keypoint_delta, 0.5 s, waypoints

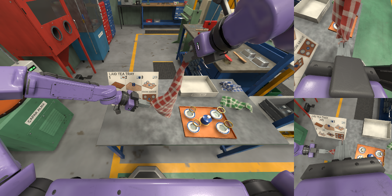R 150 175 337, -19 72 67, 94 -6 33, 2. L 2 431 315, 83 54 13, 16 0 -99, 2. Base. Head 0 50. Camera 1542, 0 77 64, 100 0 0

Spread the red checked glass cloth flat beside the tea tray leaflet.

R533540495449506453433508463 L442455496460549481465549473 B500500500
